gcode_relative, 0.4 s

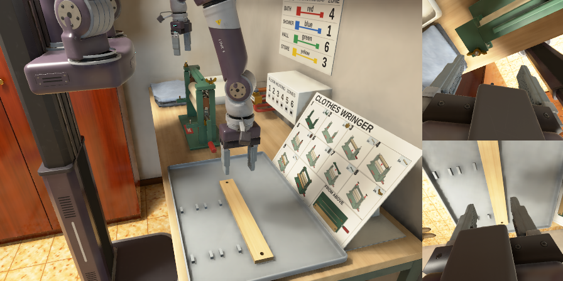R 394 -375 166, -1 0 -100, 100 1 -1, 60. L 349 320 349, 1 0 -100, -56 -83 0, 94. Base. Camera 196 -991 592, 18 86 -47, 98 -22 -3

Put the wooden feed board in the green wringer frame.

T1 G91 G1 X1.1 Y0.6 Z-9.3
